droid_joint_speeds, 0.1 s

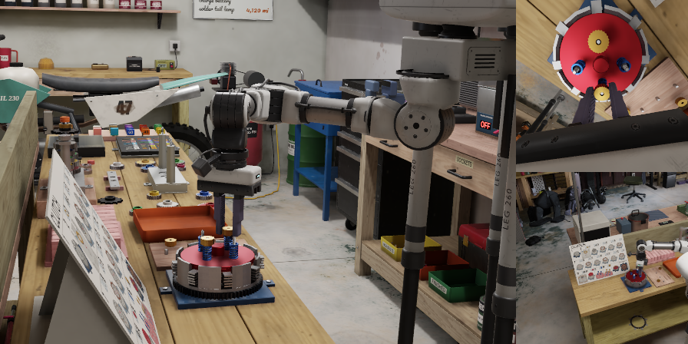R joints 56 91 -85 114 94 -94 -165, 690 8 109, 0 0 -100, 69 -73 0, 23. Torso joints 670. Base. Camera 1221 1221 511, -43 -88 -22, -90 43 2

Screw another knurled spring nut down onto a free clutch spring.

[0.00, -0.04, -0.03, 0.01, -0.05, 0.01, 2.01, 1.00, 0.019, 0.000, 0.000, 0.00]
